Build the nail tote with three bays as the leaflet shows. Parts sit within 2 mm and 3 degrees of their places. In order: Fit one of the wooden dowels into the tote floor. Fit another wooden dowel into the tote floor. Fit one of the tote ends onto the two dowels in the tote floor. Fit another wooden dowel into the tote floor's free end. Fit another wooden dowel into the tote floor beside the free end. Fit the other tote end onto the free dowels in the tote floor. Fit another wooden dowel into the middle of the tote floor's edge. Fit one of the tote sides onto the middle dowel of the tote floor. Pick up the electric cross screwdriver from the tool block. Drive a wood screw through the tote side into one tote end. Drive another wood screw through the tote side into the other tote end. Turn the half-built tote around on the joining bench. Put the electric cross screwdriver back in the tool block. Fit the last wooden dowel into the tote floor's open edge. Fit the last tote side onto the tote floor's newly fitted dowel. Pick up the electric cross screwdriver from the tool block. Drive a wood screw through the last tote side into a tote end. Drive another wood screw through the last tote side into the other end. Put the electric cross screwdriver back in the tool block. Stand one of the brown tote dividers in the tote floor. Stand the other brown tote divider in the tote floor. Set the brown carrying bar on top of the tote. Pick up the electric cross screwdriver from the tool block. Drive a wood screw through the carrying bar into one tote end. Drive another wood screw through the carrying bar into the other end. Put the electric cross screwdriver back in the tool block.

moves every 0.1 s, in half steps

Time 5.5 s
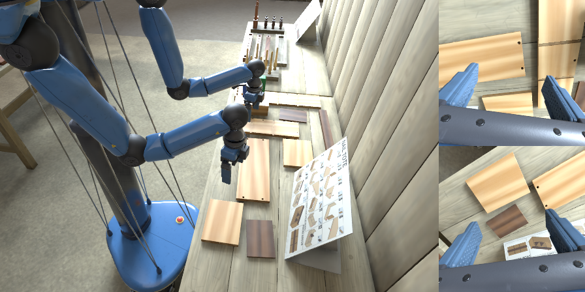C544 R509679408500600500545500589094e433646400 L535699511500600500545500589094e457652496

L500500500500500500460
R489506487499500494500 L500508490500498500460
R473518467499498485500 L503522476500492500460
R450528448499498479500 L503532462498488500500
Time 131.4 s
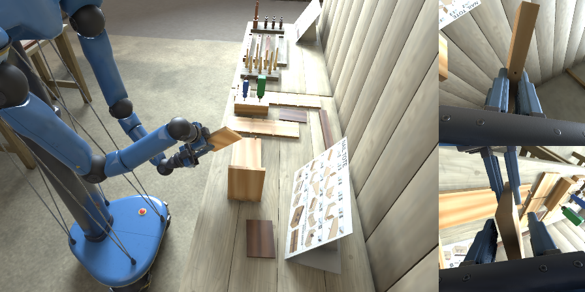C544 R488691458539575554468456584045e392677410 L489701464586450508468457584015e391681501

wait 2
R498500499500500500460
R498500499500500500460
R499498502500500500460
hold
R500500500500500500460 L500498500
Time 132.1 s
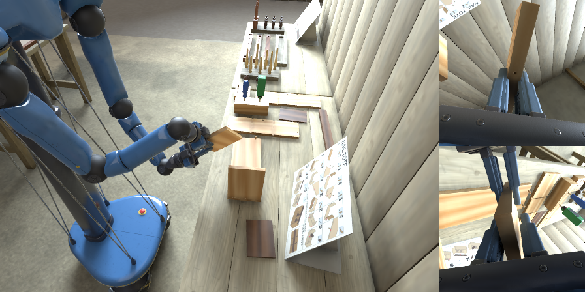C544 R487691458539575554468456584021e392677410 L489701464586450508468457584015e391681501

R500500500500500500473
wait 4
L500498500500500500526
hold
hold
hold
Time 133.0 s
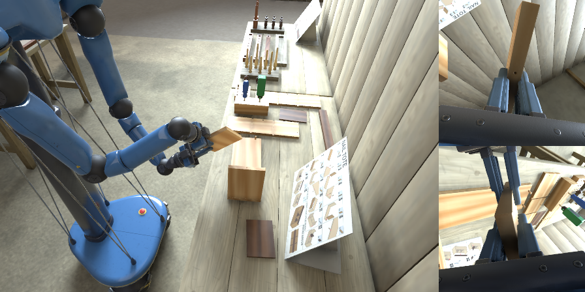C544 R487691458538575554468456584020e392677410 L489701464587450508468457584021e391681501

hold
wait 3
L498500499
hold
hold
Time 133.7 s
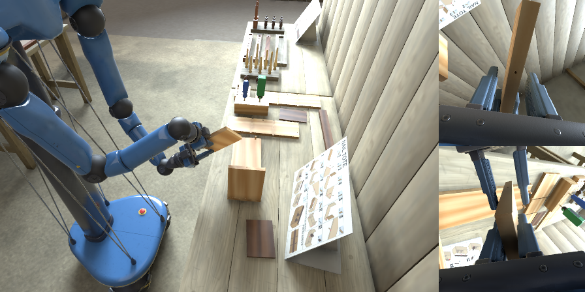C544 R487692458538575554468456584020e392677410 L489701464586450508468457584041e391681501

hold
R496492495 L471516498
R493488492 L442532497499498502500
R495488493 L438538508495498509500
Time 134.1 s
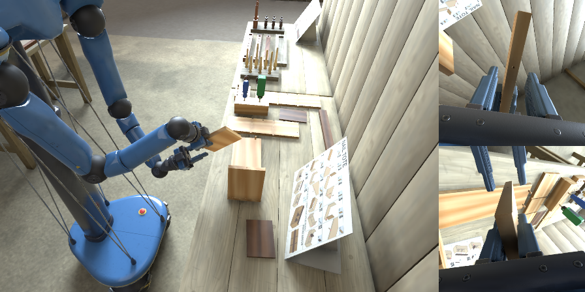C544 R487690457538575554468456584020e392677410 L481706463587452509468457584041e390681502

R496492495 L448532523492496518500
L456526546488490533500
L459520564486484545500
L468508576487478552500
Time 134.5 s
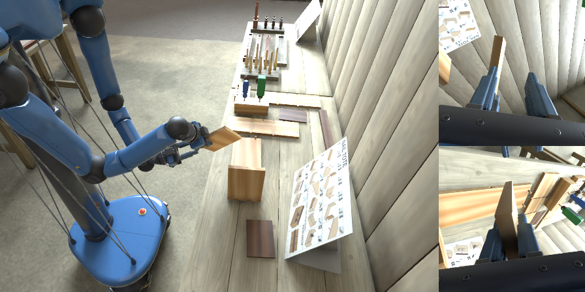C544 R486690457538575554468456584020e392677410 L471711475596479520472456585041e378681515

L482496584489472556500
L492488587492468558500
R501498498501500498500 L496486592494466559500
L499488596494466559500
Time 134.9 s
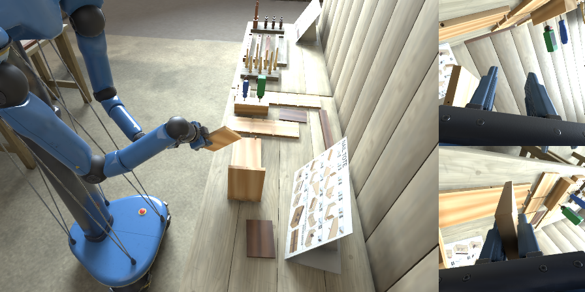C544 R487690457539575554468456584020e392677410 L470709494588522543473449582041e367679527

L496492597493466561500
L490498598490470563500
L485500600483476562500
L480498597476484558500
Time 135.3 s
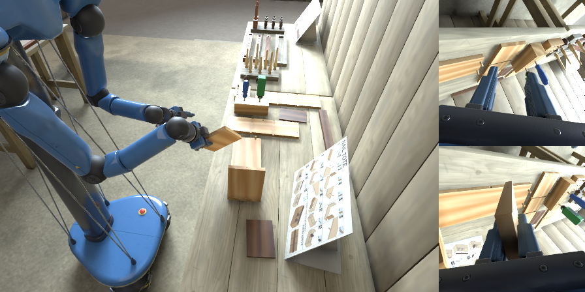C544 R487690457539575554468456584020e392677410 L467709516559562552483447583041e361679521

L476492590470490552500
L475486585466496543500
L475480580466504531500
L477474577467508522500
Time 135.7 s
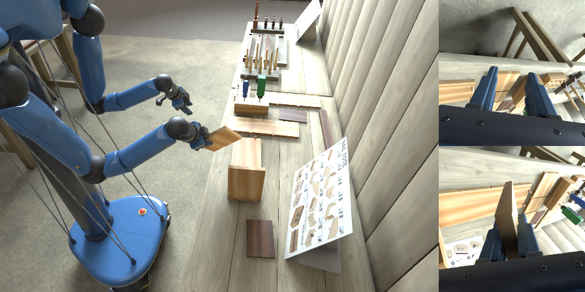C544 R487690457539575554468456584020e392677410 L462705534537587533496466594041e364680509

L477470570472512514500
L477468561476514505500
L485478539486508501500
L493492517496502500500
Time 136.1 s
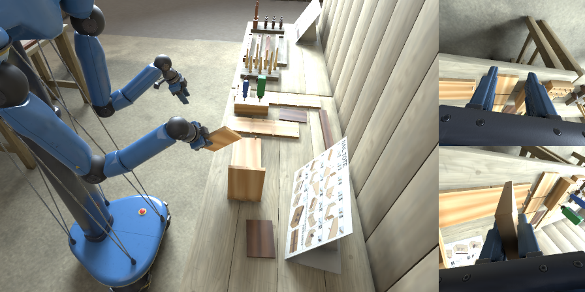C544 R487690457539575554468456584020e392677410 L458700545535592516505481598041e372681505

hold
hold
hold
hold
hold
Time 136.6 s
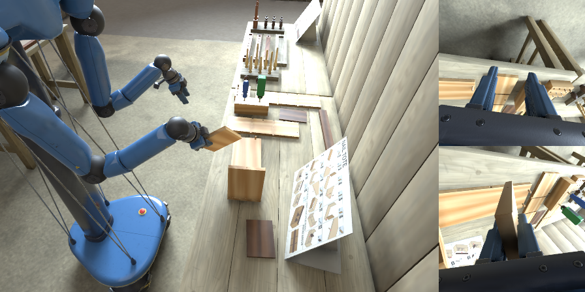C544 R487690457539575554468456584020e392677410 L458700545535592517505480598041e372681505

B504504500
L498498499 B511509500
B519515500
B525520500
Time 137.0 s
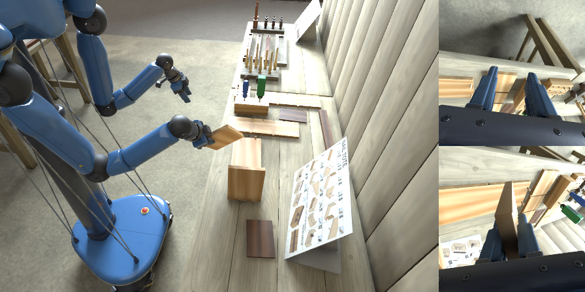C544 R490689459539575554468456584020e397677412 L461699547536592517505480598041e376681507

R507502504 B530524500
B534527500
B536529501
B536529501
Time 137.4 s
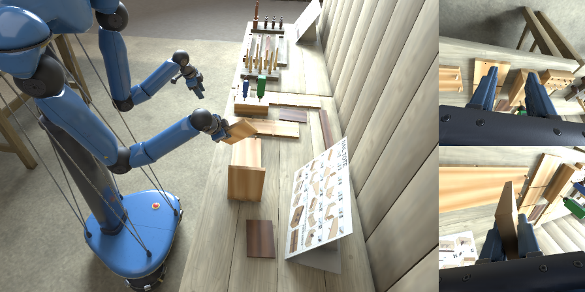C544 R508689469539575554468456584020e413677421 L479700556535592517505480598041e393681516

B535528500
B533527500
B530525500
B526521500
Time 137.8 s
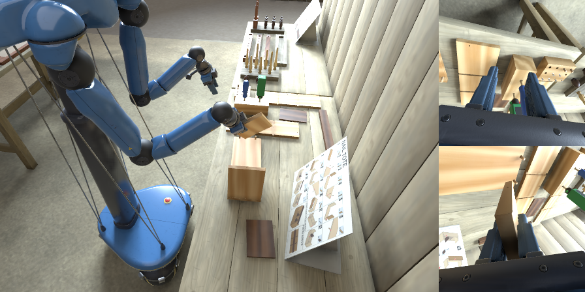C544 R525690478538575554468456584020e430677431 L496700566535592517504480598041e409681526

B521517500
B515512500
B508506500
hold
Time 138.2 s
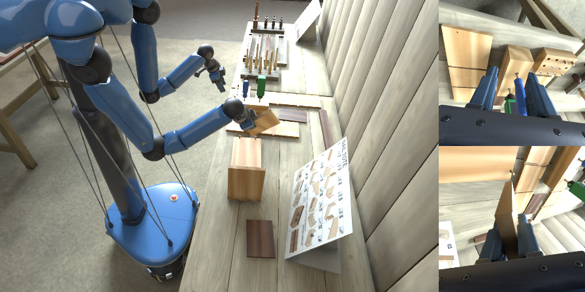C544 R533690483538575554468456584020e438677435 L504700570535592517505481598041e417681530

hold
hold
hold
hold
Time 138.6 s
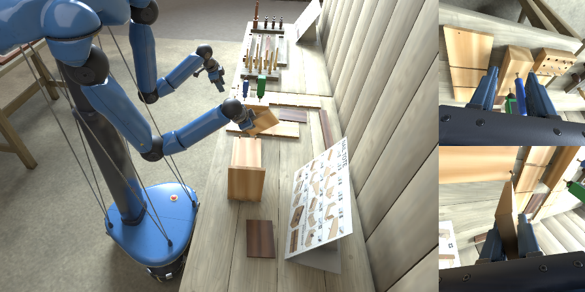C544 R531689482539575554468456584020e437677435 L502700569535592517504480598041e417681530

hold
hold
hold
hold
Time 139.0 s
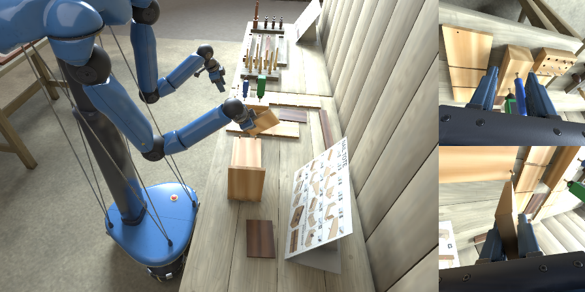C544 R532690482539575554468456584020e438677435 L503700570535592517504480598041e417681530

hold
R501506523490508510500
R500516548477516524500
R500522569469522535500
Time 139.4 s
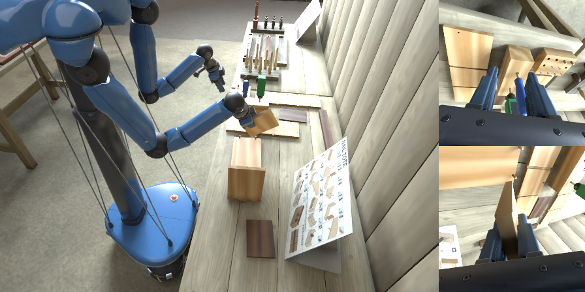C544 R532691487534582545477461589020e442675439 L503700569535592517504480598041e417681530

R498526580463526541500
R486522584460526542500
R474516582461524540500
R467510566468520532500
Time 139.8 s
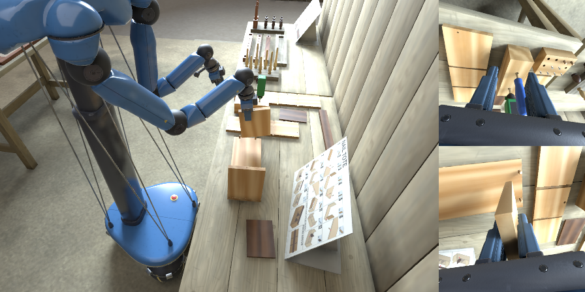C544 R529697505511599512504487599020e457662458 L503700570535592517504480598041e417681530

R466506547475514523500
R478502522487508511500
R493498505
hold
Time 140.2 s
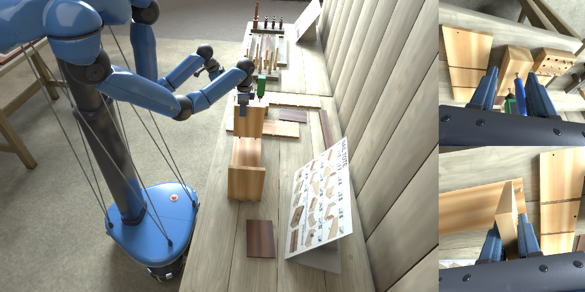C544 R525698511500600500512500599020e461655466 L503700570535592517504480598041e417681530

hold
hold
hold
R501498503
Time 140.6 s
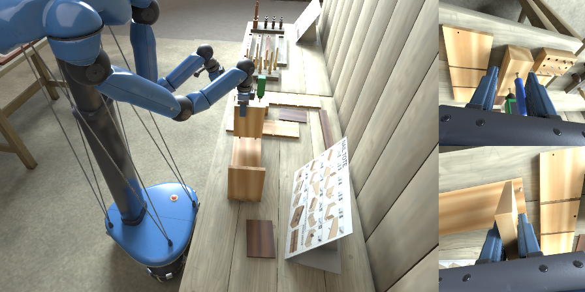C544 R525698511500600500512500599020e461656465 L503700570535592517504480598041e417681530

hold
hold
hold
R503510523
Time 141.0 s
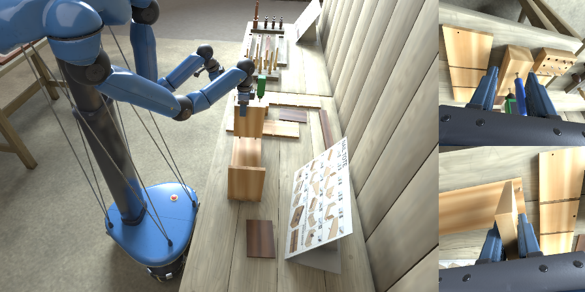C544 R525698512500600500512500599020e461655466 L503700570535592517504480598041e417681530

R508522542
R506526533
R503524515500500500500
R501520503
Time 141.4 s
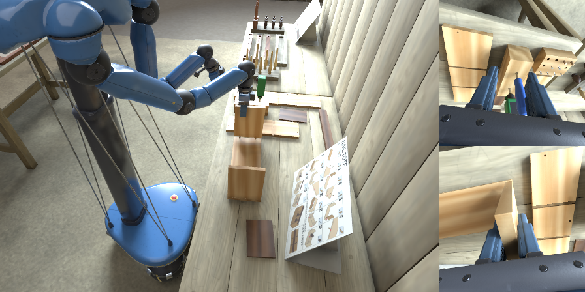C544 R526704518500600500512500599020e463652469 L503700570535592517504480598041e417681530

R498516499
R498512499
R500510500
hold
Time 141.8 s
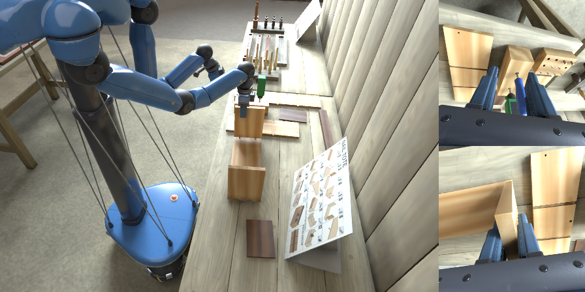C544 R526705518500600500512500599020e463651470 L503700570535592517504480598041e417681530

hold
R501506498500500500510
R499500497
hold
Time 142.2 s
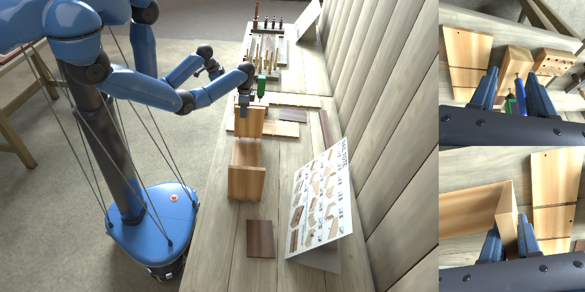C544 R526705518500600500512500599025e463652469 L503700570535592517504480598041e417681530

R500500500
hold
R498502499
R498522499
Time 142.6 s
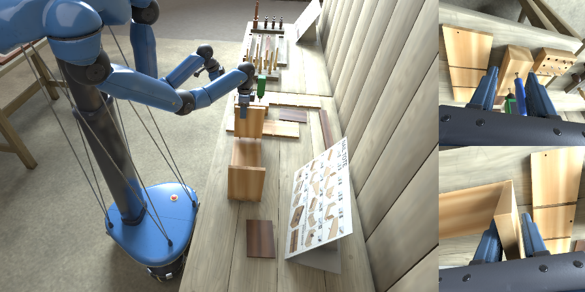C544 R526706518500600500512500599030e463652469 L503700570535592517504480598041e417681530

R500542500
R500544500
R500538500
R500532500
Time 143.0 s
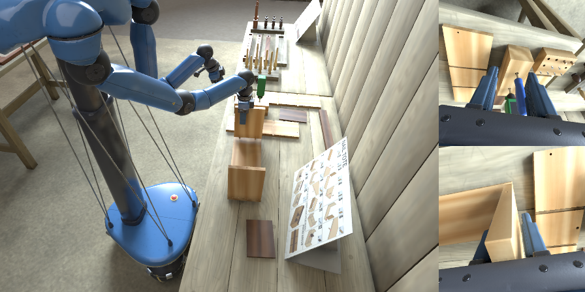C544 R526714518500600500512500599030e463652469 L503700570535592517504480598041e417681530

R498528499
R499538497
R499544497
R499540497
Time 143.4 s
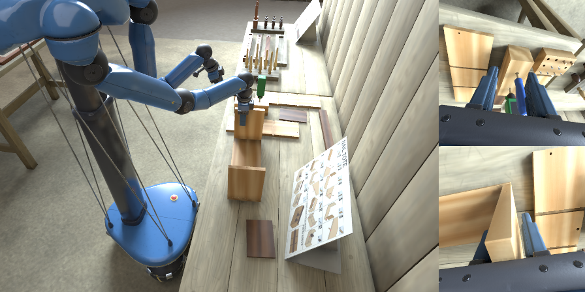C544 R526716518501600501512499599030e463651470 L502700569536592517504480598041e417681530

hold
R499534495
hold
hold
R499538495
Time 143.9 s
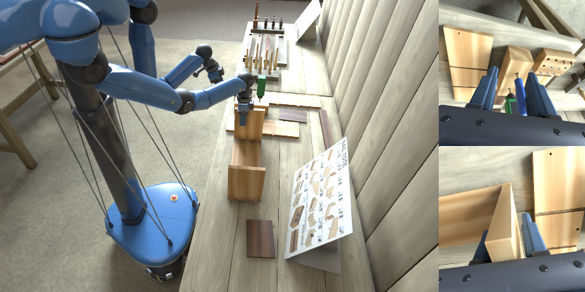C544 R526716518501600501512499599030e463651470 L502700569536592517504480598041e417681530

R499540495
R499542495
R499544495
hold
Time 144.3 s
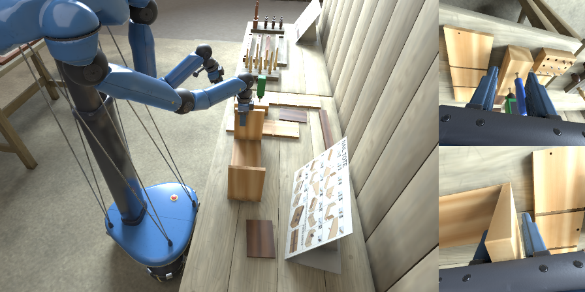C544 R526717518501600501512499599030e464650470 L502699569536592517504480598041e417681530

hold
R499546495
R499548495
hold
hold
